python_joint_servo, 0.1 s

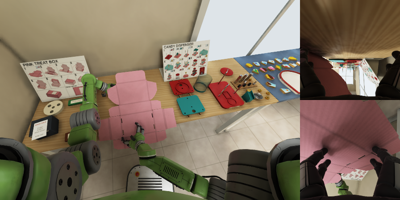R joints -63 -47 53 81 -21 -51 -52, 353 122 872, 66 44 -60, -69 67 -27, 111, tips 17 -63 146, 18 63 146, -18 63 146, -18 -62 147. L joints 19 26 35 26 83 -115 -150, 625 195 925, 13 -70 -70, 98 18 0, 126, tips 18 100 127, 18 -101 130, -18 -100 131, -18 100 130. Torso joints 767. Base. Head 0 55. Camera 100 1 1603, 58 0 -82, 0 -100 0
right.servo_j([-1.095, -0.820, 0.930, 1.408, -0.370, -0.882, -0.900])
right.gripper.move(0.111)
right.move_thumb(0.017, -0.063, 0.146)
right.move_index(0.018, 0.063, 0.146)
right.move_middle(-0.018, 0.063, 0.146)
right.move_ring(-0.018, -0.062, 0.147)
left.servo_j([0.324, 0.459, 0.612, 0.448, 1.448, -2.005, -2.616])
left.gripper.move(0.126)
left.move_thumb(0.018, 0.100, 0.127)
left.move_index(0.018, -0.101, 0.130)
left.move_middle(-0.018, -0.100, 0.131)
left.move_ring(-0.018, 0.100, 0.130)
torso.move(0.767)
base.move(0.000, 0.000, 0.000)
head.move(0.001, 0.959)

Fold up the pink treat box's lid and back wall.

right.servo_j([-0.984, -0.852, 0.936, 1.402, -0.202, -0.712, -1.115])
right.gripper.move(0.093)
right.move_thumb(0.019, -0.057, 0.148)
right.move_index(0.018, 0.060, 0.148)
right.move_ring(-0.018, -0.063, 0.147)
left.servo_j([0.323, 0.488, 0.558, 0.441, 1.424, -1.966, -2.655])
left.move_thumb(0.018, 0.101, 0.127)
left.move_index(0.018, -0.102, 0.129)
left.move_middle(-0.018, -0.104, 0.127)
left.move_ring(-0.018, 0.101, 0.129)
